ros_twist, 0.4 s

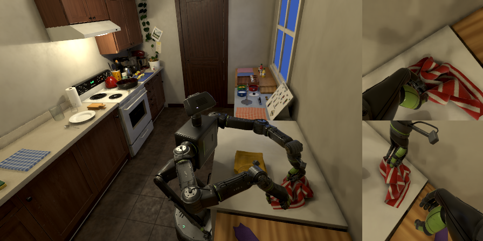R 540 -195 953, -1 1 -100, 90 44 -1, 33, tips 15 23 124, 21 71 125, 4 71 125, -12 71 121, -28 74 109. L 581 36 899, -37 -21 -90, -78 -45 43, 4, tips 15 -38 124, 21 -56 125, 4 -57 125, -13 -55 122, -28 -57 109. Base. Camera 565 -905 1795, -52 70 -49, 84 54 -11

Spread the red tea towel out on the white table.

right_twist: {linear: {x: 0.000, y: 0.000, z: 0.000}, angular: {x: 0.00, y: 0.00, z: 0.00}}
right_gripper: {position: 0.033}
right_thumb: {thumb_x: 0.000, thumb_y: 0.000, thumb_z: 0.000}
right_index: {index_x: 0.000, index_y: 0.000, index_z: 0.000}
right_middle: {middle_x: 0.000, middle_y: 0.000, middle_z: 0.000}
right_ring: {ring_x: 0.000, ring_y: 0.000, ring_z: 0.000}
right_little: {little_x: 0.000, little_y: 0.000, little_z: 0.000}
left_twist: {linear: {x: -0.002, y: -0.002, z: -0.001}, angular: {x: 0.00, y: 0.00, z: 0.00}}
left_gripper: {position: 0.000}
left_thumb: {thumb_x: 0.003, thumb_y: -0.028, thumb_z: -0.011}
left_index: {index_x: -0.001, index_y: 0.019, index_z: -0.006}
left_middle: {middle_x: 0.002, middle_y: 0.014, middle_z: -0.003}
left_ring: {ring_x: 0.000, ring_y: 0.005, ring_z: 0.000}
left_little: {little_x: 0.000, little_y: 0.004, little_z: 0.000}
cmd_vel: {linear: {x: 0.000, y: 0.000}, angular: {z: 0.000}}
